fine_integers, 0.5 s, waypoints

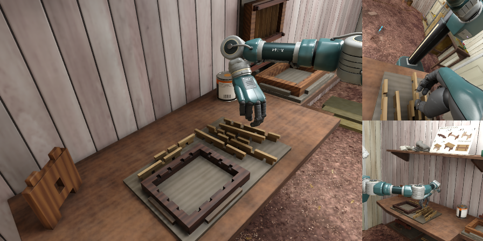R 430 -412 115, -2 2 -100, -79 61 3, 16, tips 15 31 124, 24 62 126, 6 62 125, -10 40 66, -22 39 59. Base. Camera 203 200 544, 54 -64 -55, -80 -60 -9
42998,-41199,11510,13812,-28160,-459,1602,1531,3123,12427,2358,6248,12553,597,6201,12530,-990,4015,6561,-2159,3933,5922,0,0,0

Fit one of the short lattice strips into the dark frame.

46380,-40991,10214,21687,-22292,-324,1639,1540,3075,12437,2359,6274,12559,596,6226,12540,-998,4025,6590,-2103,3935,5961,5,-11,-1
